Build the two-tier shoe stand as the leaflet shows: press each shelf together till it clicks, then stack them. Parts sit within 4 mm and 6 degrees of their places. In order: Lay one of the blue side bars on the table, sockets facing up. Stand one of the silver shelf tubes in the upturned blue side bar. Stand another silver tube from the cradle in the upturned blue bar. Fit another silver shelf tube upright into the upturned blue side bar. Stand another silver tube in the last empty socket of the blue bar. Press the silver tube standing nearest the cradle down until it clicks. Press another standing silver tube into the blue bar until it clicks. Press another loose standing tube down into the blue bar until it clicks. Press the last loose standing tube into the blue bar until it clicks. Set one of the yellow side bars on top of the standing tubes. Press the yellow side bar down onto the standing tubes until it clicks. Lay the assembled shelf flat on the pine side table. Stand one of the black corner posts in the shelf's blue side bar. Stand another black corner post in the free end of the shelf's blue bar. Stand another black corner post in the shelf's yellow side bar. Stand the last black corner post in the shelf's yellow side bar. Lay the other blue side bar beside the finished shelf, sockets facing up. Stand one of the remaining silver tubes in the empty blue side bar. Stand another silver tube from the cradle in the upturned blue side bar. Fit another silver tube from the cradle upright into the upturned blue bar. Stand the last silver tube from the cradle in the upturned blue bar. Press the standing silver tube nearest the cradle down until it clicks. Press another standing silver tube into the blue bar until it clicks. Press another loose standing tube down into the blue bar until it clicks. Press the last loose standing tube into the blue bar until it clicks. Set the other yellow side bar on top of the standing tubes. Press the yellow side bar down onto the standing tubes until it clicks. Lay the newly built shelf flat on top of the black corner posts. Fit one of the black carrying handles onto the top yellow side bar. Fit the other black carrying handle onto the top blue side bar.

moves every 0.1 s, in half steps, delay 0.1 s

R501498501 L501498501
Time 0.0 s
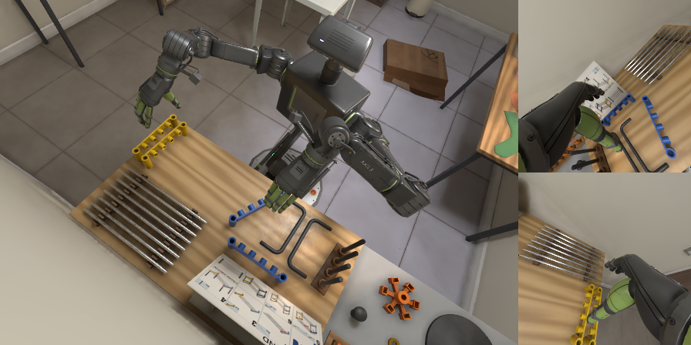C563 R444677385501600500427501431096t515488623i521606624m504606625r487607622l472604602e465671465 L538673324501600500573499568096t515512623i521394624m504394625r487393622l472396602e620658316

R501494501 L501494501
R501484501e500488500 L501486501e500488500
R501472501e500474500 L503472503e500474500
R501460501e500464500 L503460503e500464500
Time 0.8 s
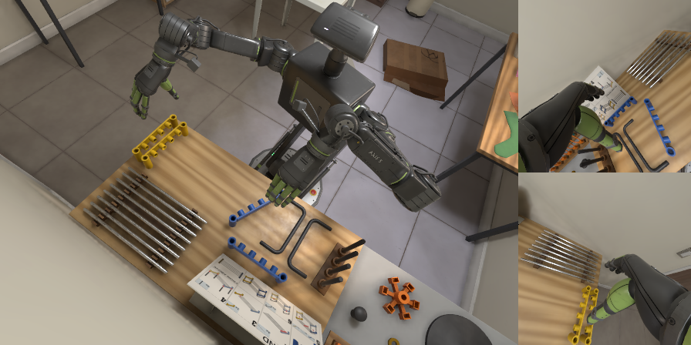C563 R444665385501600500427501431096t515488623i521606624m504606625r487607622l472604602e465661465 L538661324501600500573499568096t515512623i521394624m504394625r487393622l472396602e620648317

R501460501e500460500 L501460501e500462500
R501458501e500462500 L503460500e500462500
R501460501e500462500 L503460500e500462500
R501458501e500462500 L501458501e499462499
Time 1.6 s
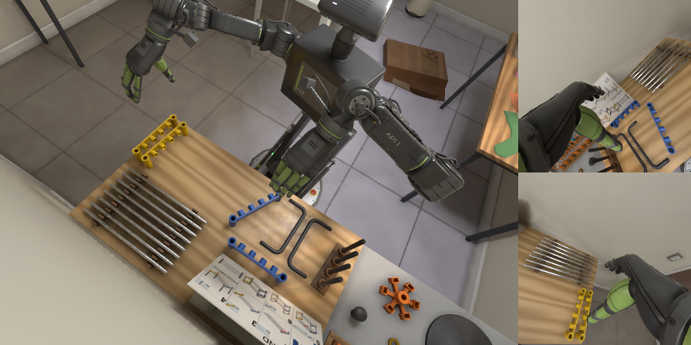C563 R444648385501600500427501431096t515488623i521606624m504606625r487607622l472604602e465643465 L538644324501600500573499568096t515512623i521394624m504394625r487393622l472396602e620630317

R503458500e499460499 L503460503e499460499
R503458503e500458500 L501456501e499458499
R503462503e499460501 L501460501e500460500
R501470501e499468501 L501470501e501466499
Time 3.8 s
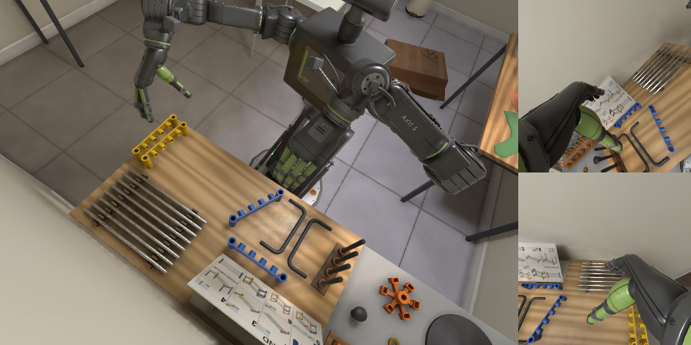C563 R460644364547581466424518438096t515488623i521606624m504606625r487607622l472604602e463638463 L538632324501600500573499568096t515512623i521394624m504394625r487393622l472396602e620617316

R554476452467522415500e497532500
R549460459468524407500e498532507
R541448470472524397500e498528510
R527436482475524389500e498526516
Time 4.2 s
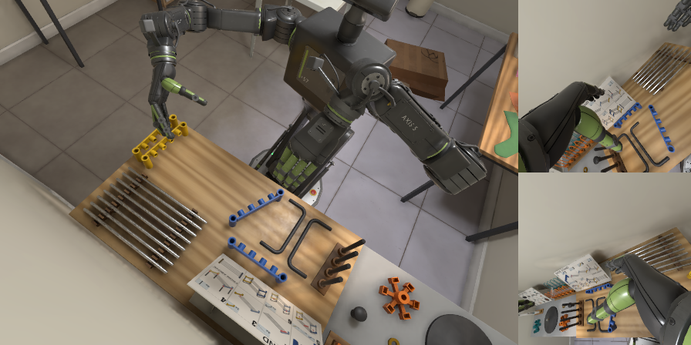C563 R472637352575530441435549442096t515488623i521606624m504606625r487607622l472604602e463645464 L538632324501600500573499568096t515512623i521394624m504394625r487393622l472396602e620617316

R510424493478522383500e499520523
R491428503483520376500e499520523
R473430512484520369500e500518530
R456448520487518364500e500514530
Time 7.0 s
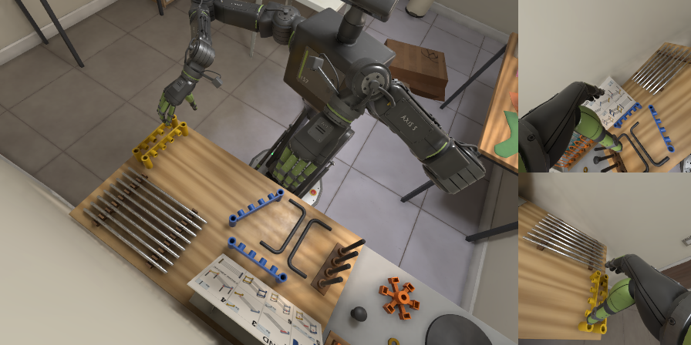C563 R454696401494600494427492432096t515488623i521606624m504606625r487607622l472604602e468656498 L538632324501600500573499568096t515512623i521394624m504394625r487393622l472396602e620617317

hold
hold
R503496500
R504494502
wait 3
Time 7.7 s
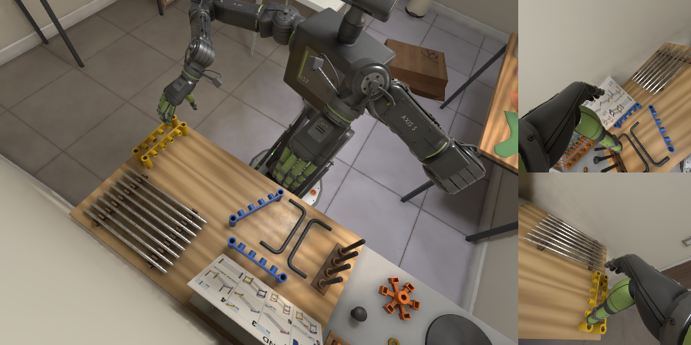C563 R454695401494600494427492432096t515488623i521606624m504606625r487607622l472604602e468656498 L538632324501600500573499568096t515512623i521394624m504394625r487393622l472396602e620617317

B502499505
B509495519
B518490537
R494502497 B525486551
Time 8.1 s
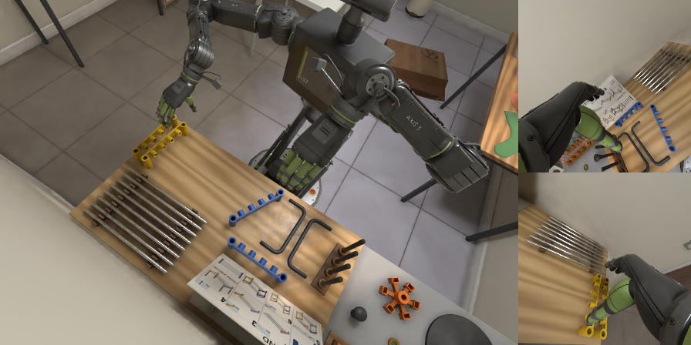C563 R454695396494600494430491429096t515488623i521606624m504606625r487607622l472604602e465656495 L541632322501600500570500571096t515512623i521394624m504394625r487393622l472396602e621617317

R492504497501500499500 B528484557
B528485555
B522488545
B513493527
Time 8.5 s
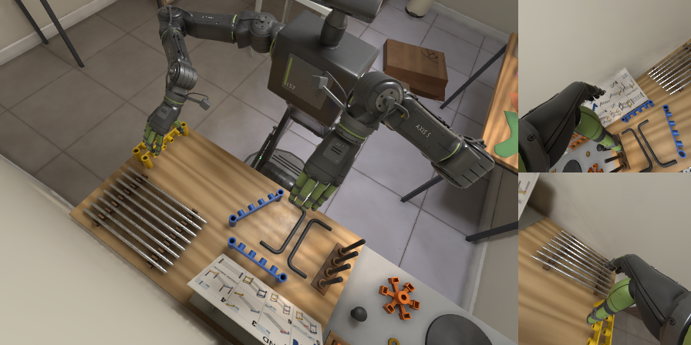C563 R447696370496600494443492418096t515488623i521606624m504606625r487607622l472604602e445656470 L545632311501600501558499582096t515512623i521394624m504394625r487393622l472396602e627617320

hold
hold
hold
hold
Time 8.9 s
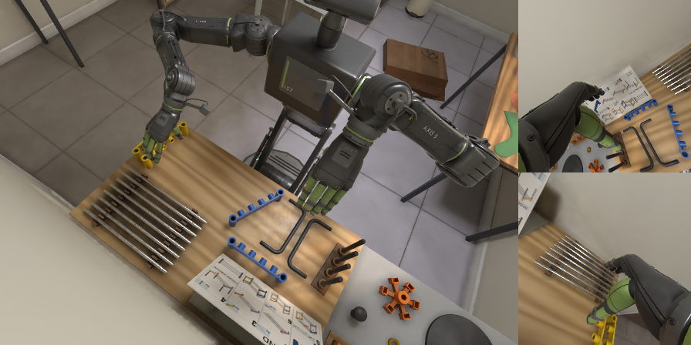C563 R449695366495600493445492417096t515488623i521606624m504606625r487607622l472604602e440656463 L549632310501600500555499583096t515512623i521394624m504394625r487393622l472396602e630617322

hold
hold
hold
hold
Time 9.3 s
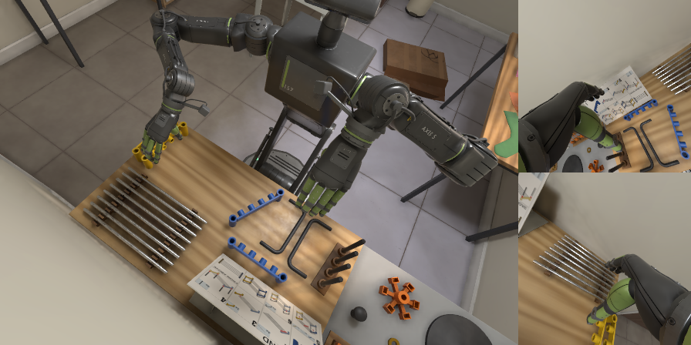C563 R448696366496600494445492417096t515488623i521606624m504606625r487607622l472604602e440656463 L547632309501600501555499583096t515512623i521394624m504394625r487393622l472396602e629617321

hold
hold
hold
Ri499500500m500487500r500495501
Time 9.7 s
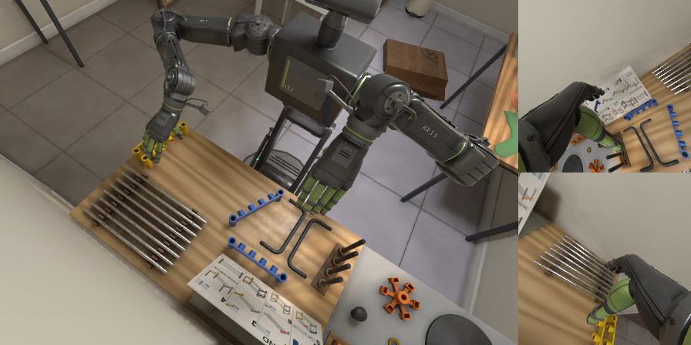C563 R448695366495600493445492417096t515488623i521606624m504606625r487607622l472604602e440656463 L548632310501600500555499583096t515512623i521394624m504394625r487393622l472396602e629617321

Ri496500500m500461491r500472499l501485506
Ri495500500m501444468r501440477l505454502
Ri496500500m502456454r502443452l507438477
Rm502480462r506470449l506456454
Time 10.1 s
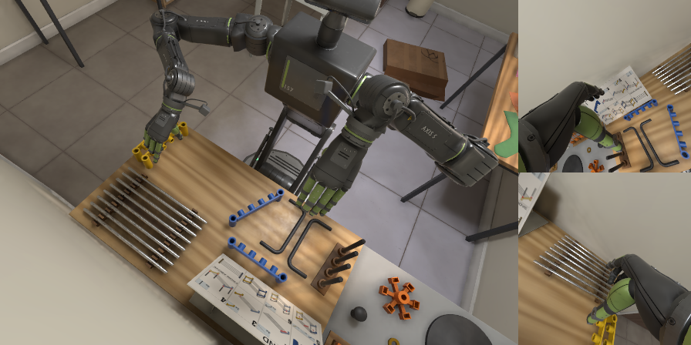C563 R448695366495600493445492417077t515488623i517605624m505554603r486556609l473568608e440656463 L548632310501600501555499583096t515512623i521394624m504394625r487393622l472396602e629617321

Rr502494474l504485459
Rm500499494r500500493l500500480
Rr500500496l501500495
R509504497499500499500t500509501i500490501m500500499l501500498
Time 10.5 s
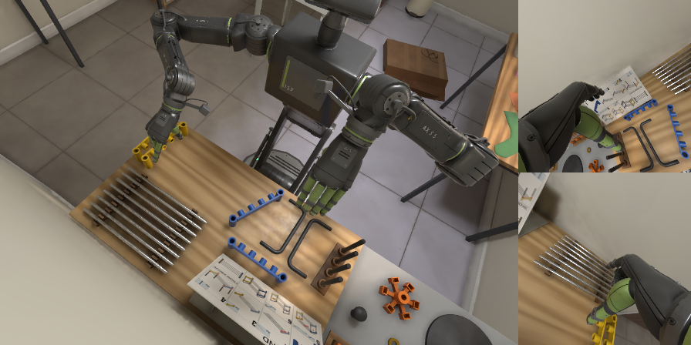C563 R448695366495600493445492417072t515488623i516605624m506544575r491540570l478539561e440656463 L548632310501600500555499583096t515512623i521394624m504394625r487393622l472396602e629617321

R524516488496504496500t500512501
R542528477493508490500t500512501i500492501
R559542466489510486500t500505500i500494500
R569552460486512483500t500503501i500494501
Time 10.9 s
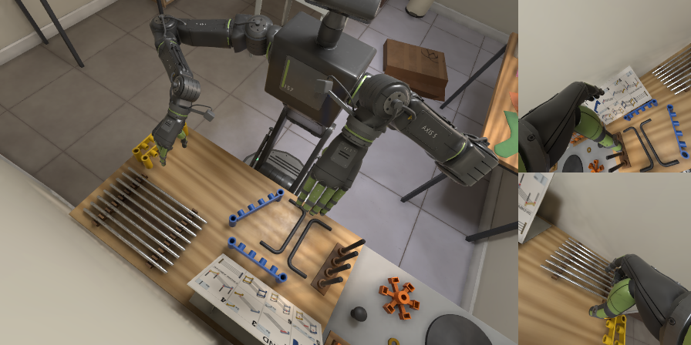C563 R454700362501599490441492419054t515500624i516595625m506544574r491540566l479539560e440659460 L548632310501600500555499583096t515512623i521394624m504394625r487393622l472396602e629617321

R575556457485514481500t500513501i500485501m500500498r499501498l500500498
R575556457485514481500t500504500i500496500m500499500r499500500l500500499
R575556457485514481500t500509500i500491500m500500498r500500498l500500499e517552445
R573558458485514481500t500494499i500508499m500500501r500500501l500500501
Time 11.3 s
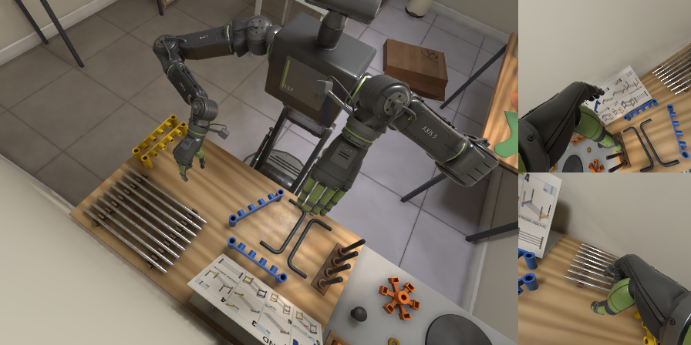C563 R471713352513597478432493427041t515508625i516584626m506543574r490540565l479539559e442669449 L548632310501600501555499583096t515512623i521394624m504394625r487393622l472396602e629617321

R573558458485512481500
R573558458485512481500
R575556457485514481500
R573556458485514481500e549564456
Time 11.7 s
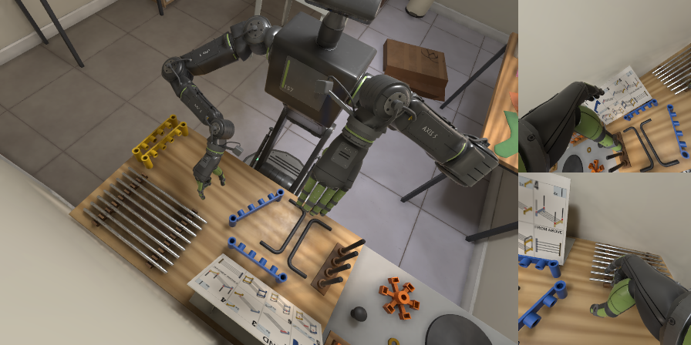C563 R487726342524591466425495435049t515503624i516591625m506543574r490540566l479539559e448683438 L548632310501600500555499583096t515512623i521394624m504394625r487393622l472396602e629617321

R572556460486514483500e551558461
R565550464488512484500
R549538473491508487500
R532524484493506493500
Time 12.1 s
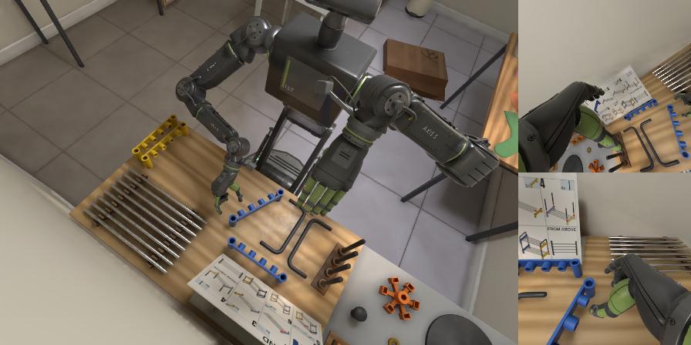C563 R503737333531584456418500442050t515503624i516591625m506544574r490540566l479539560e459696430 L548632310501600501555499583096t515512623i521394624m504394625r487393622l472396602e629617321

R514508495
R503500500499500499500
hold
hold
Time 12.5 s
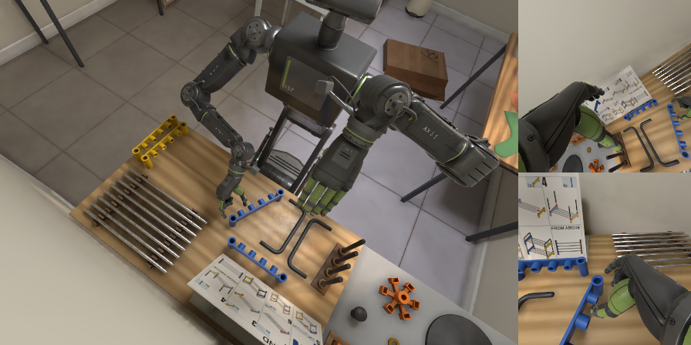C563 R505739331533582453417501444050t515503624i516591625m506544574r490540566l479539560e463700428 L548632310501600501555499583096t515512623i521394624m504394625r487393622l472396602e629617321

hold
L500498503
R498498504
hold
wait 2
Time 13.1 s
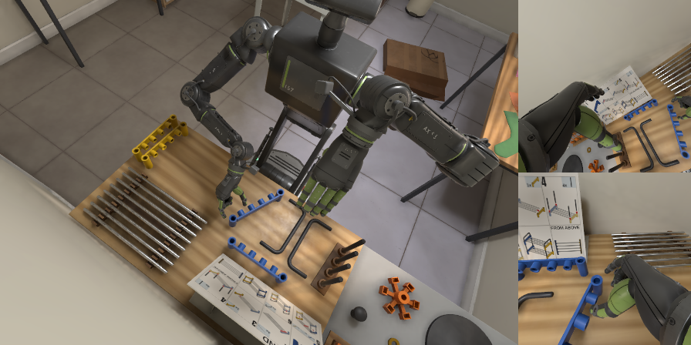C563 R505739331533582453417501444050t515503624i516591625m506544574r490540566l479539560e463700429 L548632310501600501555499583096t515512623i521394624m504394625r487393622l472396602e629617321

R503508497
R507518490
R510522488
R510520488
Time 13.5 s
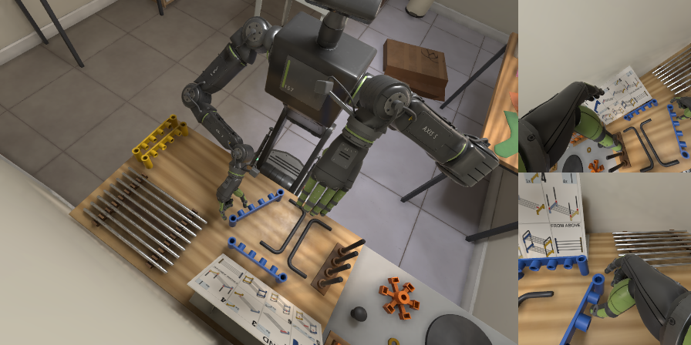C563 R506742329533582453417501444050t515503624i516591625m506544574r490540566l479539560e464701428 L548632310501600501555499583096t515512623i521394624m504394625r487393622l472396602e629617321

R507520490e510504488
R507516493
R504508496
hold
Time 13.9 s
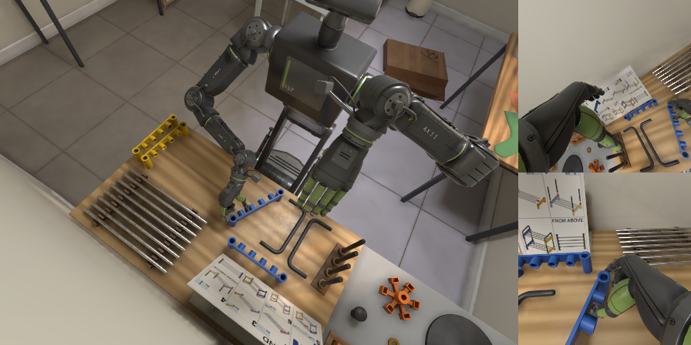C563 R508746327533582453417501444050t515503624i516591625m506544574r490540566l479539560e467702426 L548632309501600501555499583096t515512623i521394624m504394625r487393622l472396602e629617321

hold
hold
Rt500512500i500487500
hold
Rt500511500i500494500
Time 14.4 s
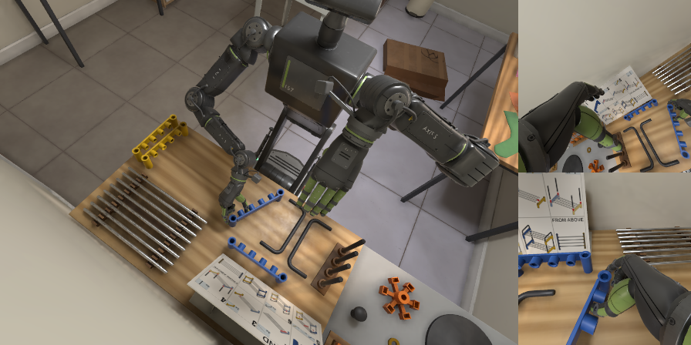C563 R508747327533582453417501444042t515508624i515585625m506544574r490540566l479539560e467702425 L548632310501600501555499583096t515512623i521394624m504394625r487393622l472396602e629617321

Rt500508500i500492500m500500499r500500499l500500499
Rt501517499i501482499m500500497r500500497l501500497
Rt502525497i502472496
Ri502474496m500500497r500500497l501501497
Rt502528496i502473496m500500497r500500497
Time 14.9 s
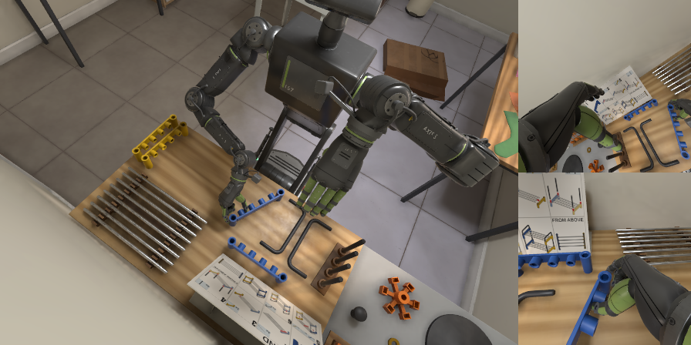C563 R508747327532582453417500444039t515509625i515583625m506544571r490540563l479539557e467702425 L548632310501600501555499583096t515512623i521394624m504394625r487393622l472396602e629617321

Rm500500497r500500497l500500498
Rm500500497r500500497l500500498
hold
Rt503527496i503473495m500500498r500501498l502498500
hold
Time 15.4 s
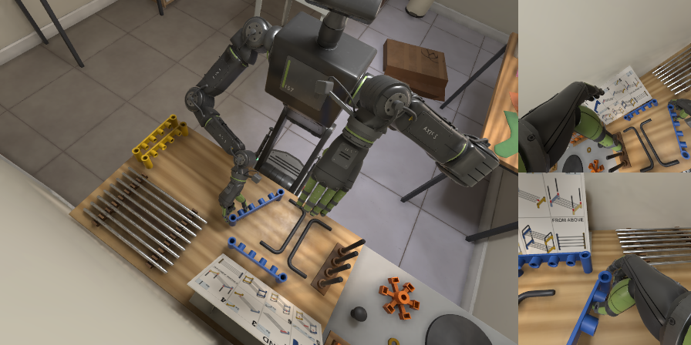C563 R508747327532582453417500444039t514510625i515583626m506544567r490540559l479540554e467703425 L548632310501600501555499583096t515512623i521394624m504394625r487393622l472396602e629617321

hold
hold
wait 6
R500478503
R500458503500498503500
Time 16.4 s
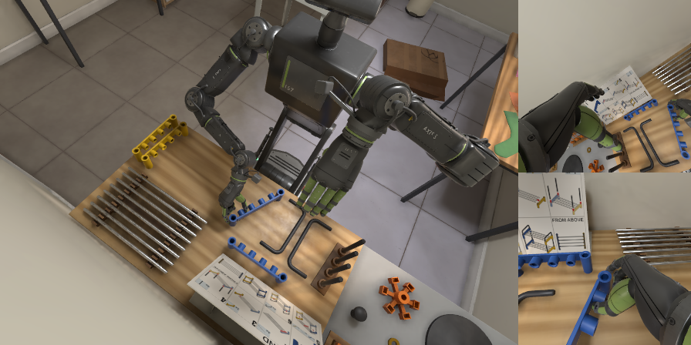C563 R508746327532582453417501444039t515509625i516583626m506544566r490541559l480538554e467703425 L548632310501600501555499583096t515512623i521394624m504394625r487393622l472396602e629617321

R499448501501492510500
R499448501502484520500e479468478
R501444501503480527500e478460474
R503442503505478528500e480460472
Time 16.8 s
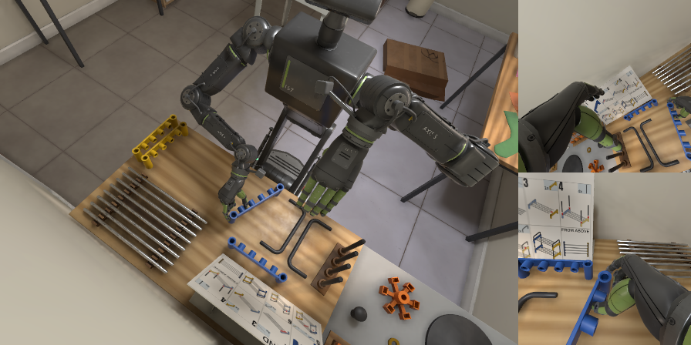C563 R508736327527586456423492437039t515509625i516583625m506544566r490541559l480538554e464698423 L548632310501600501555499583096t515512623i521394624m504394625r487393622l472396602e629617321

R504446502506476530500
R503456503506476530500
R503464503503476530500
R503474503503476530500
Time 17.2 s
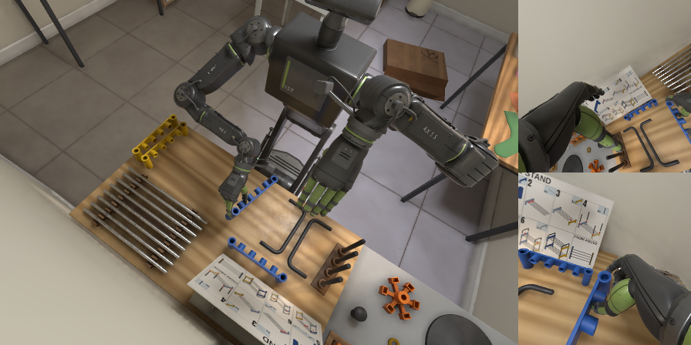C563 R508726327514592463438479424039t515509625i516583625m506544566r490541559l480538554e460690417 L548632309501600501555499583096t515512623i521394624m504394625r487393622l472396602e629617321

R501484501505476528500
R501490501505476528500
R503494503505478531500e493472484
R504496504505478531500
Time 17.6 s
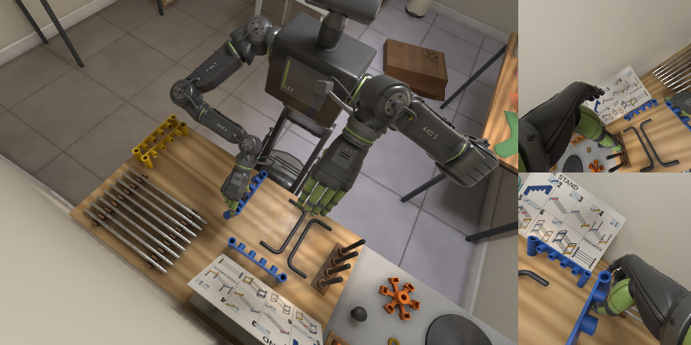C563 R508723327499595468459470414039t515509625i516583625m506544566r490541559l480538554e459685414 L548632310501600501555499583096t515512623i521394624m504394625r487393622l472396602e629617321

R503498503505476528500
R503500503505476528500
R501498504503476530500
R501498504503476530500
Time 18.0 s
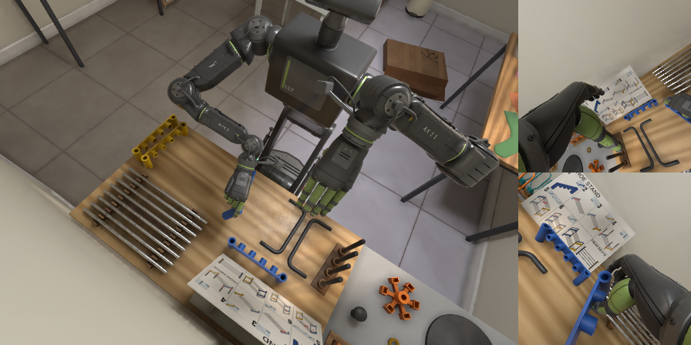C563 R508723327482593469483466408039t515509625i516583625m506544566r490541559l480538554e458680411 L548632309501600501555499583096t515512623i521394624m504394625r487393622l472396602e629617321

R501498504506478530500e498474486
R504498504506478530500
R503498503503476530500
R504500504503476530500
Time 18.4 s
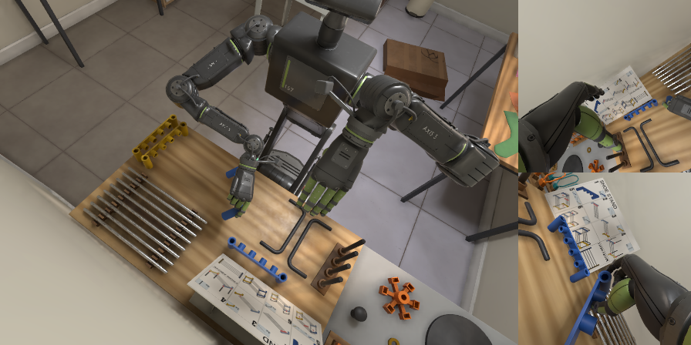C563 R507723328467589468507468405039t516509625i516583625m506544566r490541559l480538554e457675409 L548632309501600501555499583096t515512623i521394624m504394625r487393622l472396602e629617321

R503500506505478528500e500476486
R501502504506476530500
R500510506505476531500
R500520506503478530500
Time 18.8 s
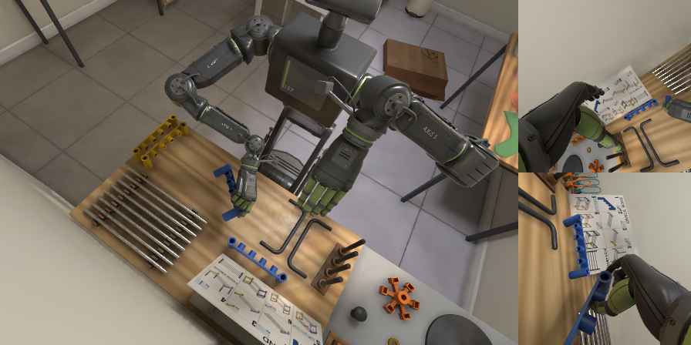C563 R507724328454581463531476408039t516509625i516583625m506544566r490541559l480538554e457670406 L548632309501600501555499583096t515512623i521394624m504394625r487393622l472396602e629617321

R501536504505478528500
R501548504506476530500e512502486
R500564506505476531500e515510486
R501574507503476530500e519522488
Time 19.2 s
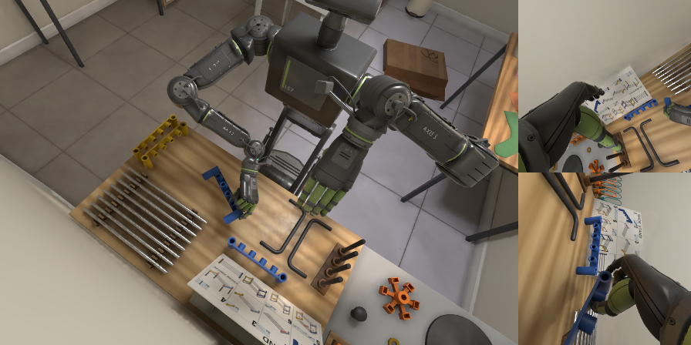C563 R507732328443570457551488415039t516509625i516583625m506544566r490541559l480538554e459670404 L548632310501600501555499583096t515512623i521394624m504394625r487393622l472396602e629617321

R501578507505478528500e523530489
R500574506505480526500e523528489
R500562506504486519500e520526492
R500548506501492510500e516524496
